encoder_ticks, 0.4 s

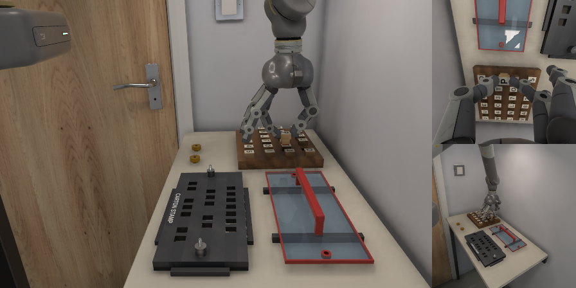R joints 1 52 15 98 -32 37 -151, 617 102 104, 1 0 -100, -98 19 -1, 18, tips 0 -22 175, 30 95 176, 0 20 177, -30 98 175. Torso joints 949. Camera 347 -590 354, 13 92 -36, 99 -16 -4
2057,2643,2214,3160,1689,2473,324,18,0,-22,175,30,95,176,0,20,177,-30,98,175,949

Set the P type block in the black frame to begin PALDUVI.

2118,2557,2196,3375,1686,2326,370,3,0,-8,170,30,95,176,0,-2,168,-30,95,176,949
